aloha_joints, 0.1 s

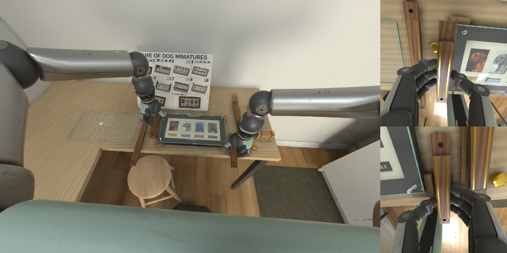R joints 92 39 -115 114 -67 -8 -106, 441 -183 20, -1 2 -100, -1 -100 -1, 23, tips 0 -21 144, 23 21 146, 0 20 146, -23 19 147. L joints 98 35 -114 93 -70 6 -121, 555 212 71, 0 0 -100, 1 -100 0, 22, tips 0 21 144, 23 -19 146, 0 -19 146, -23 -19 146. Torso joints 708. Base. Head 4 54. Camera 128 5 644, 58 4 -82, 7 -100 0
[1.719, 0.606, -1.997, 1.628, -1.220, 0.101, -2.120, 0.18, 0.000, 0.021, 0.144, 0.023, -0.019, 0.146, 0.000, -0.019, 0.146, -0.023, -0.019, 0.146, 1.610, 0.688, -2.006, 1.997, -1.168, -0.132, -1.857, 0.19, 0.000, -0.021, 0.144, 0.023, 0.021, 0.146, 0.000, 0.020, 0.146, -0.023, 0.019, 0.147, 0.708, 0.000, 0.000, 0.000, 0.070, 0.951]

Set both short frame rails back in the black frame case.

[1.719, 0.607, -1.997, 1.629, -1.220, 0.101, -2.120, 0.06, 0.000, -0.001, 0.135, 0.023, -0.006, 0.141, 0.000, -0.008, 0.142, -0.023, -0.004, 0.141, 1.634, 0.695, -1.992, 2.015, -1.190, -0.110, -1.843, 0.06, 0.000, 0.001, 0.135, 0.023, 0.008, 0.143, 0.000, 0.008, 0.142, -0.023, 0.007, 0.143, 0.708, 0.000, 0.000, 0.000, 0.068, 0.950]
